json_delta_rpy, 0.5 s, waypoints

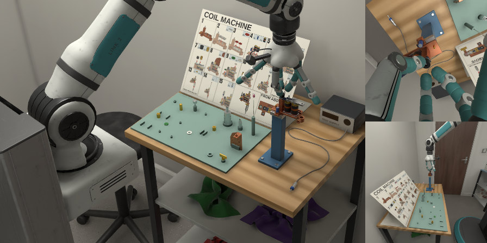R 671 -120 254, 0 0 -100, 97 23 0, 16, tips 0 -15 147, 113 -36 129, 9 13 147, -10 13 147, -113 -37 129. Base. Camera -444 -944 1162, 54 60 -59, 71 -70 -6

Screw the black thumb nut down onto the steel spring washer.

{"arm": {"position": {"x": 0.2, "y": 0.2, "z": 0.3}, "rotation": {"roll": 0.1, "pitch": 0.1, "yaw": 60.5}, "grip": 0.04, "thumb": {"thumb_x": 0.0, "thumb_y": 4.7, "thumb_z": 0.5}, "index": {"index_x": 0.0, "index_y": -1.0, "index_z": 0.0}, "middle": {"middle_x": -2.6, "middle_y": -4.7, "middle_z": 0.2}, "ring": {"ring_x": 3.8, "ring_y": -4.9, "ring_z": -0.2}, "little": {"little_x": 1.1, "little_y": 0.0, "little_z": 0.1}}, "base": {"forward": 0.0, "left": -0.1, "turn_left": 0.0}}
